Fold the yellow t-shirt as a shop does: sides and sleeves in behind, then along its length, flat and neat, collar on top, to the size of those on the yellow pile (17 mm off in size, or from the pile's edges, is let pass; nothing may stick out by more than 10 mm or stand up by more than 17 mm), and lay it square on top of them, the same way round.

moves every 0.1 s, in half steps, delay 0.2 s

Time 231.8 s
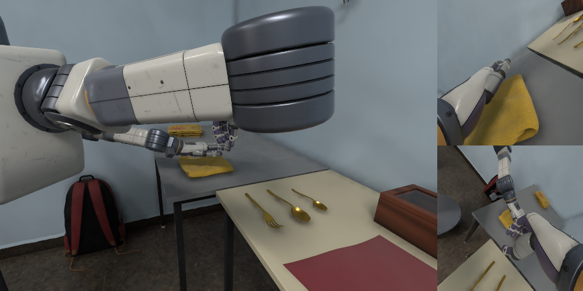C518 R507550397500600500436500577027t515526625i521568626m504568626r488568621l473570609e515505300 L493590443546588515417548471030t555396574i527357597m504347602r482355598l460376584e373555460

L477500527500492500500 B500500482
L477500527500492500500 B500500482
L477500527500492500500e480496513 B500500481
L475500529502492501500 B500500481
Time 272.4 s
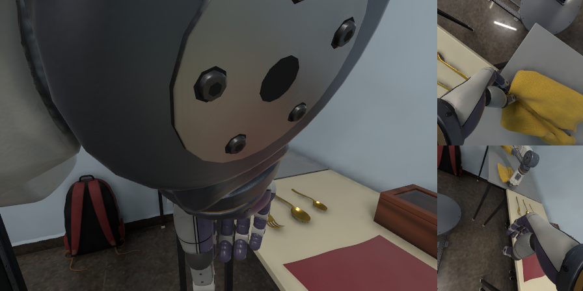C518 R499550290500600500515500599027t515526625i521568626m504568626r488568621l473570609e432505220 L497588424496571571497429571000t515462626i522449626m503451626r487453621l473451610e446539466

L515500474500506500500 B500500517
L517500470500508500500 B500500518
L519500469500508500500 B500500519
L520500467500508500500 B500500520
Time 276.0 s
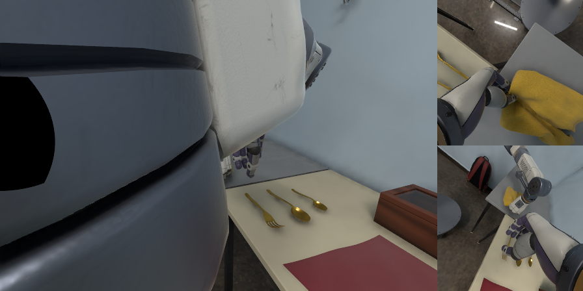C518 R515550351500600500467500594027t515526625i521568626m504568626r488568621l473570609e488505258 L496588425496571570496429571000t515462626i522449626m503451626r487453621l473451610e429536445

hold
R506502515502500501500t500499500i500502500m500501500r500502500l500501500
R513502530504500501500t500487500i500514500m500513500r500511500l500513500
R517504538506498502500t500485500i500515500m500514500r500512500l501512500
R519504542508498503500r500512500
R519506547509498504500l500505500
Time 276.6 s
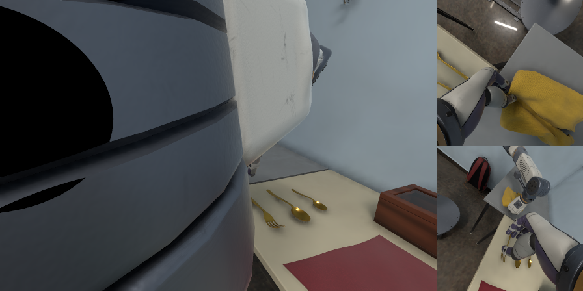C518 R516550354499600501467499594033t515523625i521571626m504571626r488571621l472573610e491507260 L496588425496571571496429571000t515462626i522449626m503451626r487453621l473451610e429536445

R520508550509498504500
R519510554510498503500l499502500
R518510556510498503500
R517512558510498503500
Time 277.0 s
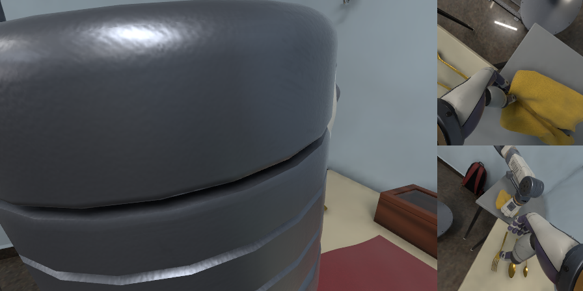C518 R521552366496600508465491593057t515511625i521583626m504582626r488583621l473585610e501517269 L496588425496571571496429571000t515462626i522449626m503451626r487453621l473451610e429536445

R515514559510498503500
R515516559510498503500
R513518560512498504500
R510518560512498504500
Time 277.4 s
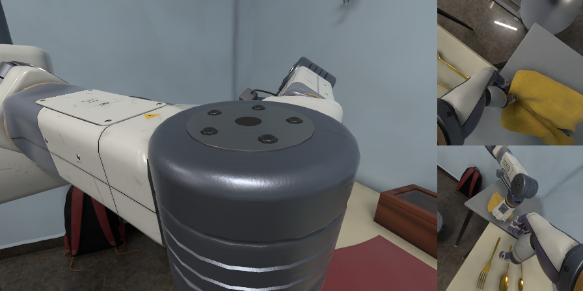C518 R524555379493599516464483592057t515511625i521583626m504582626r488583621l472585609e507525278 L496588425496571571496429571000t515462626i522449626m503451626r487453621l473451610e429536445

R508520559512498504500
R507522558512498504500
R503524555512498504500
R502524554510498503500
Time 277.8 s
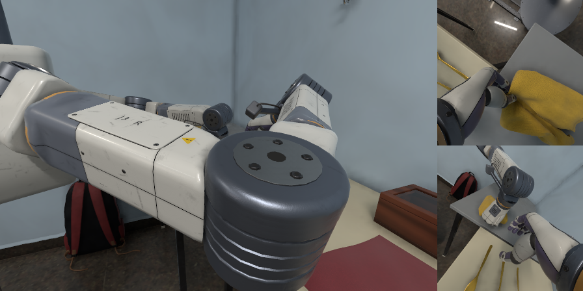C518 R526559392489596524463474589057t515511625i521583626m504582626r488583621l472585609e511532288 L496588425496571571496429571000t515462626i522449626m503451626r487453621l473451610e429536445

R500524550510500503500
R497524548510500503500e507520530
R496524545509498504500
R495522539508498503500
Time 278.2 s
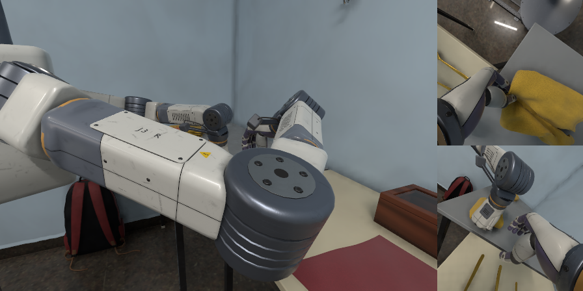C518 R526564404486594531463466587057t515511625i521583626m504582626r488583621l472585609e513538296 L496588425496571570496429571000t515462626i522449626m503451626r487453621l473451610e429536445

R495520536509498502500
R494518531509500502500
R495516526506500502500
R498510516
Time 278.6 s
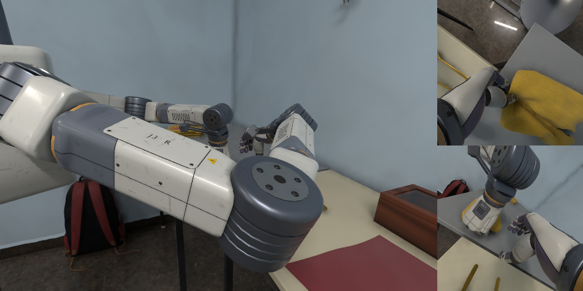C518 R525568411484592536463460584057t515511625i521583626m504582626r488583621l472585609e514542301 L496588425496571570496429571000t515462626i522449626m503451626r487453621l473451610e429536445

hold
hold
hold
hold
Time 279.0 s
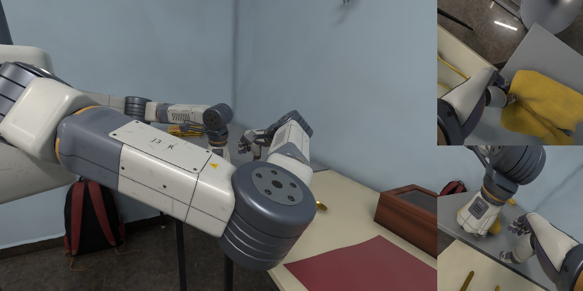C518 R525570415483591539463458583057t515511625i521583626m504582626r488583621l472585609e514545303 L496588425496571570496429571000t515462626i522449626m503451626r487453621l473451610e429536445

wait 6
R496504505503496502500t500496500i500504500m500504500r500504500l501502500 L500498500
R492508511506494505500 L500494500e503484502
R489512514508492506500t500497500 L500492500e501480506
R488512516509490504500l500502500 L500492503e501482506
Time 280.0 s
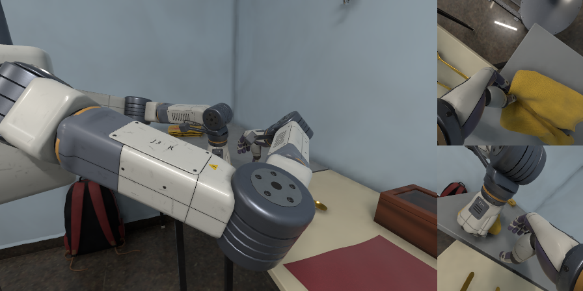C518 R524571416480589540462455581062t515508625i521586626m504585626r488586621l473587609e513546305 L496587425496571570496429571000t515462626i522449626m503451626r487453621l473451610e430535446

R487514520511488506500 L500492503
R486516522510486507500 L499492502
R485518524511486508500 L499490502
R485516524512486507500 L499490502
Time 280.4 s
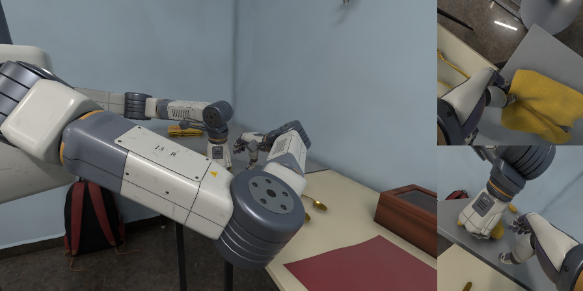C518 R520574420473585544457448574064t515507625i521586626m504586626r488587621l473589609e513551310 L496586425496571570496429571000t515462626i522449626m503451626r487453621l473451610e430532447

R483516522512486507500 L500490500
R484516521511488506500 L500490500e503482502
R486516522510488507500 L502490501e502476504
R487514520510488507500 L499490502e502480504
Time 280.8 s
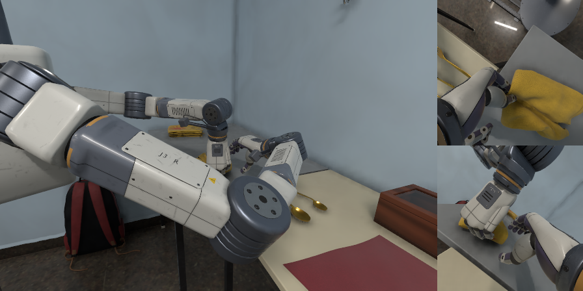C518 R517577425464580548453439564064t515507625i521586626m504586626r488587621l473589609e511557317 L496583426496571570496429571000t515462626i522449626m503451626r487453621l473451610e430530447

R490512517509490504500 L499492502e500488503
R490510513508492503500 L499494502
hold
hold
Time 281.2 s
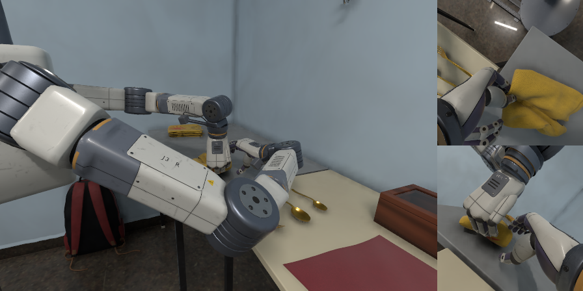C518 R514579429457575551451433556064t515507625i521586626m504586626r488587621l473589609e509560324 L496582426496571570496429571000t515462626i522449626m503451626r487453621l473451610e430527448

hold
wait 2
R493500510500498500500
R487500518500496500500
R482502521500494500500
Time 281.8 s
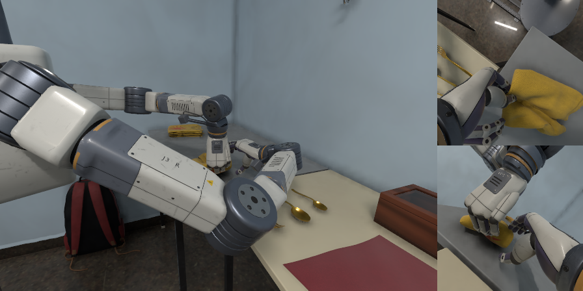C518 R514580430456574551451433556064t515507625i521586626m504586626r488587621l473589609e509560325 L496581426496571570496429571000t515462626i522449626m503451626r487453621l473451610e430527448

R482504521500494500500
R483504522500494500500
R486502519500494500500
R485504516500494500500
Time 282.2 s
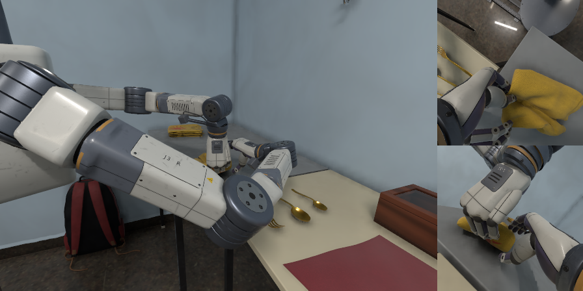C518 R510580434454574549449433554064t515507625i521586626m504586626r488587621l473589609e508561330 L496582426496571570496429571000t515462626i522449626m503451626r487453621l473451610e430527448

R489506514500494500500e501494518
R492504511500494500500
R495502506500496500500
R498502503
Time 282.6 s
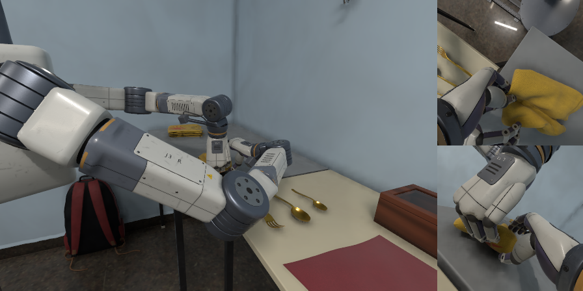C518 R507581437452574547446433551064t515507625i521586626m504586626r488587621l473589609e508560335 L496581426496571570496429571000t515462626i522449626m503451626r487453621l473451610e430527448

hold
hold
Rt500504500i500496500m500495500r500495500l500497500
hold
Rt500504500m500495500r500495500l500497500
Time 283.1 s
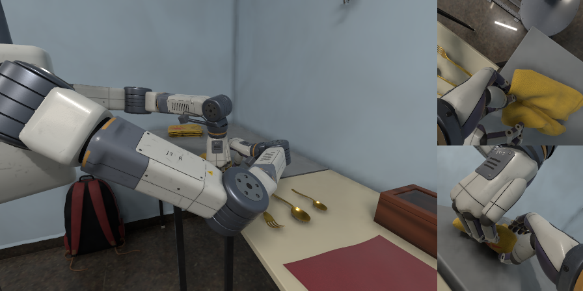C518 R507581438451574546446433551064t515507625i521586626m504586626r488587621l473589609e508560335 L496582426496571570496429571000t515462626i522449626m503451626r487453621l473451610e430527448

Rt500504500i500496500m500494500r500495500l500497500
Rt500504500i500496500m500494500r500495500l500496500
Rt500504500i500496500m500494500r500495500
Rt500504500i500495500m500494500r500495500l499497500
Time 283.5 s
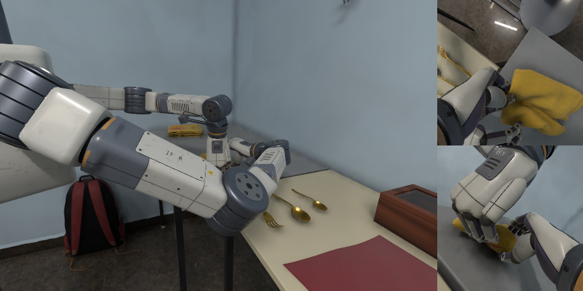C518 R507581438451574546446433551053t515512625i521581626m504579626r488580621l473584610e508560335 L496582426496571570496429571000t515462626i522449626m503451626r487453621l473451610e430527448

Rt500504500i500495500m500494500r500495500l500497500
Rt500504500i500494500m500494500r500495500l500496500
Rt500505500i500494500m500494500r500495500
Rt500505500i500494500m500494500r500495500l500496500
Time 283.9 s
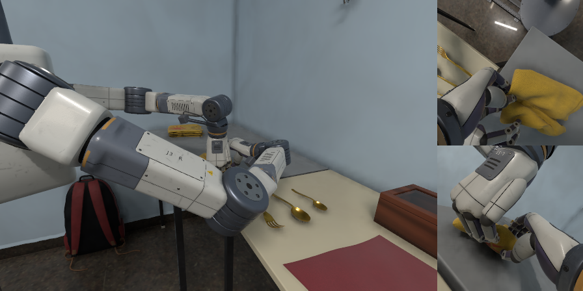C518 R507581438451574546446433551042t515517625i521575626m504571626r488574622l473580610e508560335 L496582426496571570496429571000t515462626i522449626m503451626r487453621l473451610e430527448

Rt500505500i500493500m500494500r500495500
Rt500505500i500493500m500494500r500495500l500496500
Rt500505500i500493500m500494500r500495500l500496500
Rt500505500i500493500m500494500r500495500l500496500
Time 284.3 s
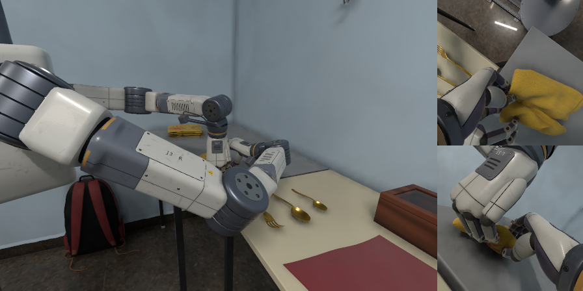C518 R507581438451574546446433551031t515521625i521569626m504565626r488569622l473576609e508560335 L496582426496571570496429571000t515462626i522449626m503451626r487453621l473451610e430527448

Rt500506499i500493499m500494499r500495500l500496500
Rt500506499i500493499m500494499r500495500l500495500
Rt500505500i500494500m500494500r500495500l500495500
Ri500495500m500495500r500495500l500495500
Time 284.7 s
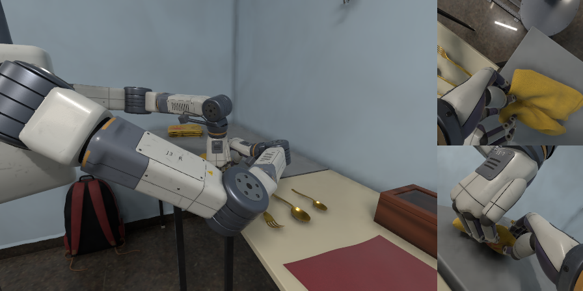C518 R507581438451574546446433551015t515528624i521559625m504557626r488562622l473570610e508560335 L496582426496571570496429571000t515462626i522449626m503451626r487453621l473451610e430527448

Rt500504500i500495500m500495500r500495500l500495500
Rt500506499i500493499m500494499r500495500l500494500
Rt500507499r500495500l500494500
Ri500493498r500495500l500494500
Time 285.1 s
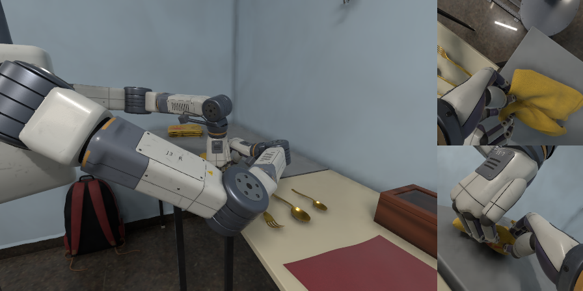C518 R507581438451574546446433551008t515530625i521554626m504552626r488556622l472565610e508560335 L496582426496571570496429571000t515462626i522449626m503451626r487453621l473451610e430527448

Rt500510497i500495498r500493500l500488500
Rt502522493i499489496m501493497r500495500
Rt503532487i498484493m501490495
Rt503533486i498482492
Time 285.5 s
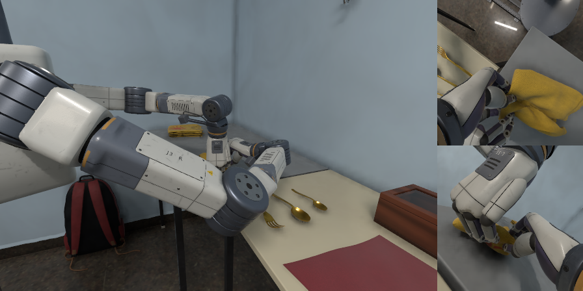C518 R507581438451574546446433551005t515531625i521551626m504550626r488549622l472554610e508560335 L496582426496571570496429571000t515462626i522449626m503451626r487453621l473451610e430527448

Rm501489494
Rt503533486
Ri497483492
Rt504533486i498482492m501488494
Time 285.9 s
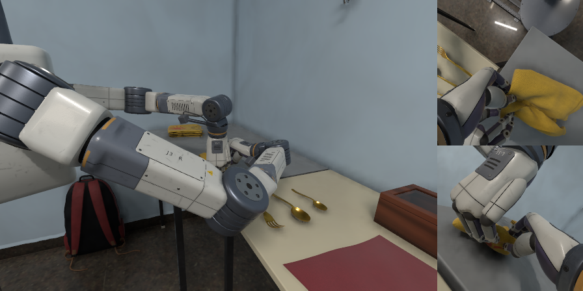C518 R507581438451574546446433551003t515532625i522550626m504550627r488547622l472549610e508560335 L496582426496571570496429571000t515462626i522449626m503451626r487453621l473451610e430527448

hold
hold
hold
hold
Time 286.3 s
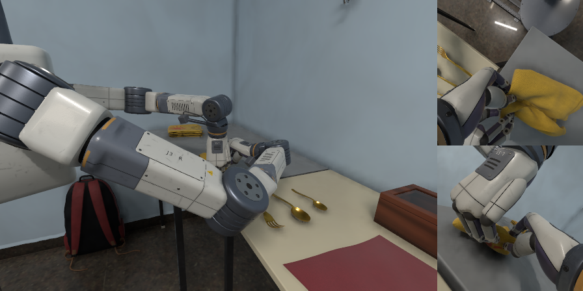C518 R507581438451574546446433551003t515532625i520551626m507550627r488547622l472549610e508560335 L496582426496571570496429571000t515462626i522449626m503451626r487453621l473451610e430527448

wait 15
Lt503469486i497516493m502508495r500498501l499498500
Lt502486494i498503498m501496499r499489501l498490501
Lt500507498i499488500m500486499r498477503l498483501
Lt500515499i499483499m500484499r500483500l500481500
Lt500518500i499483500m500486499r501491499l501488499
Lt500512500i500489499m500490499r501495498
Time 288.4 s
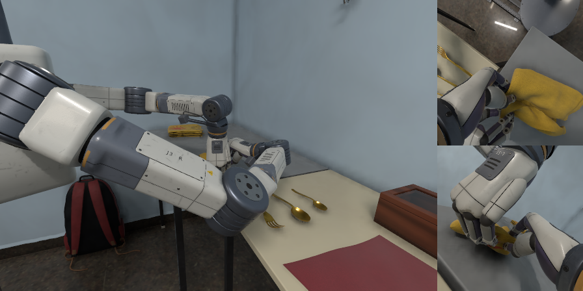C518 R507581438451574546446433551003t515532625i520551626m507550627r488547622l472549610e508560335 L496582426496571570496429571004t515462624i521443626m504443626r486438623l471439611e430527448

Lt500504500i500497500m500495500l501496499
Lr500496500
hold
Lt500499500
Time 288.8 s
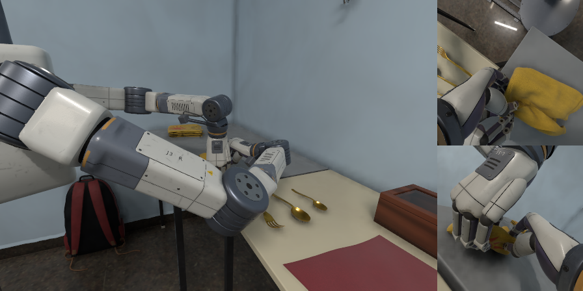C518 R507581438451574546446433551003t515532625i520551626m507550627r488547622l472549610e508560335 L496581426496571570496429571032t515477624i521429625m504430625r487431622l472430609e430527448

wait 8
R501500498500502500500 L497500498
R501500498500504500500 L492500497
R502500497498506499500 L488500496
R502500497498508499500 L484500495
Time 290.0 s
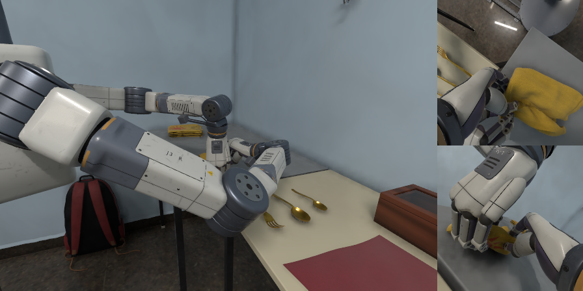C518 R507581438452574547446433551003t515532625i520551626m507550627r488547622l472549610e508561334 L495581426496571570496429571031t515476624i521430626m504430625r487430622l473427609e430527448

R502500497498510499500 L482500494500498500500
R501500496500512500500 L482500494
R502500494500512500500 L482500494
R504500495498512499500 L480500493500498500500
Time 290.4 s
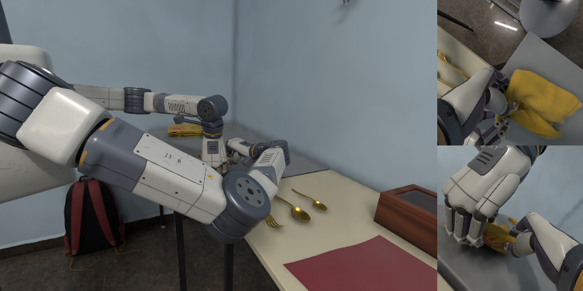C518 R507581438455575549449434555003t515532625i520551626m507550627r488547622l472549610e508561332 L492581425496571570495429571031t515476624i521430626m504430625r487430622l473427609e428528450

R504500498498512499500 L480500493
R502500497498512499500 L480500493
R502498497500510500500 L482498494500498503500
R504500495500510500500 L482498494
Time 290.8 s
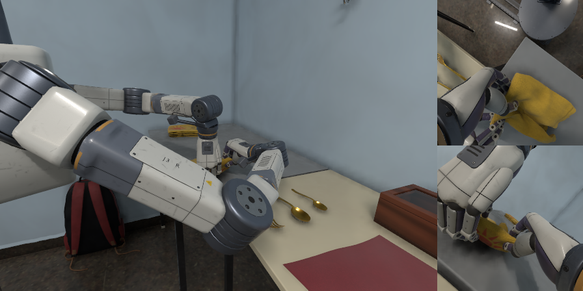C518 R508582437460576552454435560003t515532625i520550626m507550627r488547622l472549610e508562326 L488581423496571570495429571031t515476624i521430626m504430625r487430622l473427609e427528452

R504500495498510499500 L484500495500498500500
R502500497498508499500 L484500495
R501500498498508499500 L486500495
R501500498500508500500 L490500497
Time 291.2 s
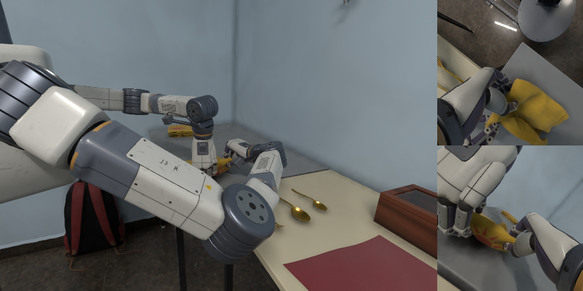C518 R509581436465576554458435564003t515532625i520550626m507550627r488547622l472549610e508562322 L484581422494571571494429570031t515476624i521430626m504430625r487430622l473427609e425529454

R501500498500504500500 L494500498
L498500499500498500500
hold
hold
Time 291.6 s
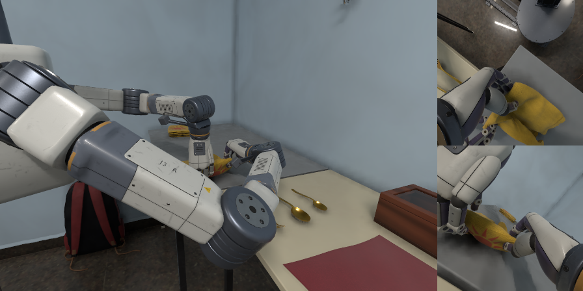C518 R509581436467577555460436565003t515532625i520550626m507550627r488547622l472549610e508562320 L482581421494571570494429570031t515476624i521430626m504430625r487430622l473427609e425529455

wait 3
L499506502
L496510502
L496514502
L496516502
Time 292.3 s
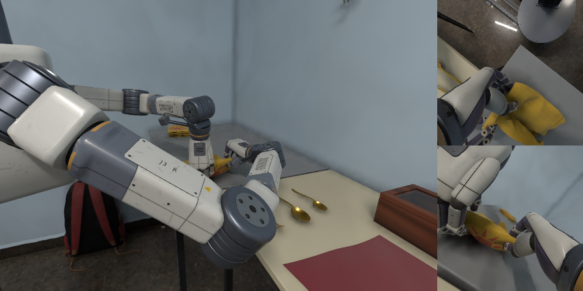C518 R509581436467577555460436565003t515532625i520550626m507550627r488547622l472549610e508562320 L482582421494571570494429570031t515476624i521430626m504430625r487430622l473427609e424530455

L494516501
L496512499
L498508499
L500502500
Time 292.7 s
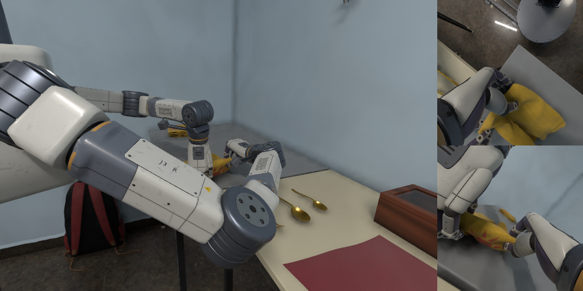C518 R509581436467577555460436565003t515532625i520550626m507550627r488547622l472549610e508562320 L481585422494571570494429570031t515476624i521430626m504430625r487430622l473427609e424532456

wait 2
L500500500
Lt500496500i500506500m500505500r500505500l500505500
hold
Lt500496500i500506500m500505500r500505500l500505500
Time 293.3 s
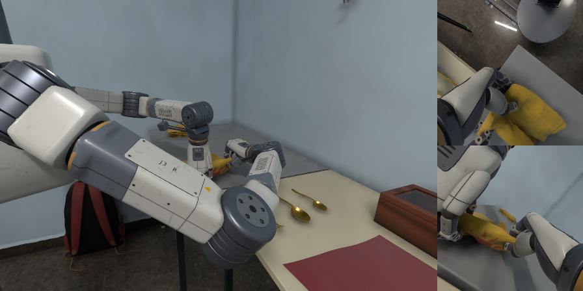C518 R509581436467577555460436565003t515532625i520550626m507550627r488547622l472549610e508562320 L481586422494571570494429570031t515476624i521430626m504430625r487430622l473428609e424532456

Lt500496500i500506500m500505500r500505500l500505500
Li500506500m500505500r500505500l500505500
Lt500496500i500507500m500505500r500505500l500505500
Lt500496500i500507499m500505500r500506500l500505500
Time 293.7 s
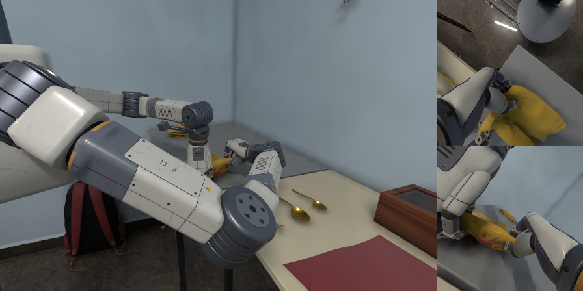C518 R509581436467577555460436565003t515532625i520550626m507550627r488547622l472549610e508562320 L481586422494571570494429570017t515471624i521439626m504437625r487437622l472435609e424532456

Lt500496500i500507499m500505500r500506500l500505500
Lt500496500i500507500m500505500r500506500l500505500
Lt500495500m500506500r500506500l500505500
Lt500494500i500507499m500506500r500506500l500505500
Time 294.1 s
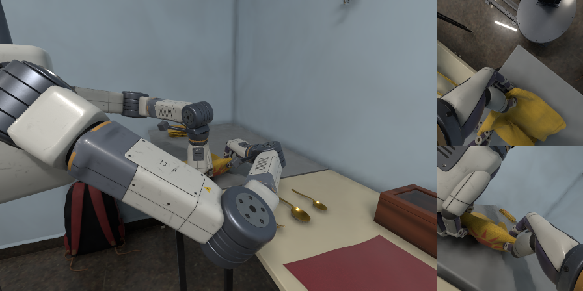C518 R509581436467577555460436565003t515532625i520550626m507550627r488547622l472549610e508562320 L481586422494571570494429570009t515468625i521445626m504443626r487444622l472441609e424532456

Lt500493500i500507498m500506500r500506500l500505500
Lt500496499m500507499r500505499l501505500
Lt501490497i499507498m500504498l501505500
Lt502477492i498513495m500507496
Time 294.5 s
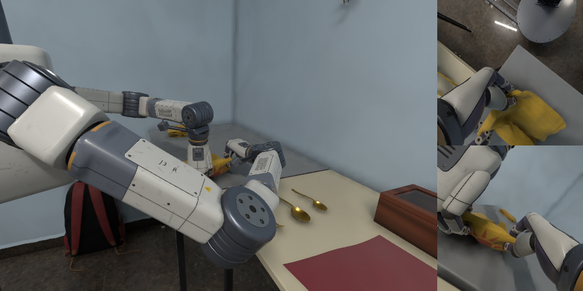C518 R509581436467577555460436565003t515532625i520550626m507550627r488547622l472549610e508562320 L481586422494571570494429570005t515468626i522448626m504447627r487451622l472448609e424532456

Lt503467487i498518492m501509494
Lt504464485i498520491m501510495
Lm501510495
hold
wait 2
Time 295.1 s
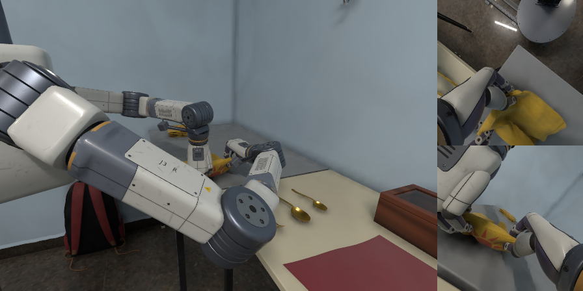C518 R509581436467577555460436565003t515532625i520550626m507550627r488547622l472549610e508562320 L481586422494571570494429570002t515466625i521449626m503448627r487452622l473451609e424532456

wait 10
R500494500497500498500 L499492502497500498500
R500488500494502498500 L499484502492498497500
R500484500492502497500 L498480503491498496500
R500480500491502496500 L496478505489498494500
R499478502489502494500 L496476505489496494500
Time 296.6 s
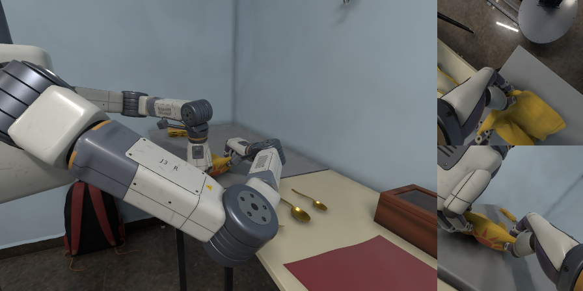C518 R509580436468578553460438568003t515532625i520550626m507550627r488547622l472549610e509560320 L481584422494573568492432573002t515466625i521449626m503448627r487452622l473451609e422531458

R499476502489504494500 L496474505488496493500
R499474502488502493500e520462500 L495470504485496494500
R499472502488502493500 L495470504485496494500
R498470503488504493500 L495468504485496494500e480490523
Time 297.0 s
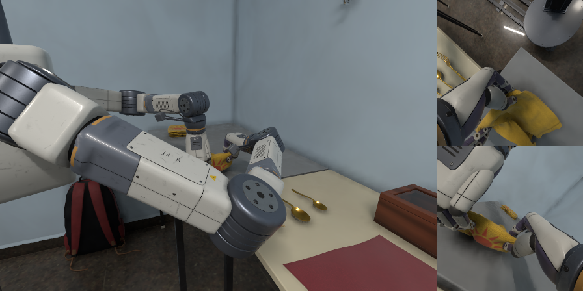C518 R509575436472584548459445573003t515532625i520550626m507550627r488547622l472549610e513554320 L480578422497579561487439578002t515466625i521448626m503448627r487452622l473451609e418531462

R498470503485504494500t504534486 L494466505486496492500
R496468502485502494500 L492464507484496491500
R495466504486502492500 L494462508483496492500
R495466504486504492500 L494462508483496492500
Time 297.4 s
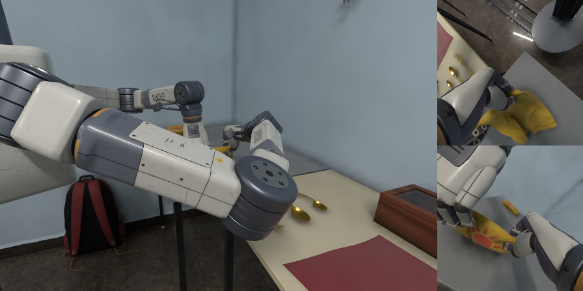C518 R509570436477589540458454578003t515532625i520550626m507550627r488547622l472549610e515548320 L479573423499585553482448583002t515466625i521448626m503448627r487452622l473451609e415530466

R496466505485504494500 L492462507483496492500
R495464506485504494500i499482492 L491462508482496491500
R492464507486502492500 L491462508482496491500
R494464505486502492500 L491462508483496492500r501502500
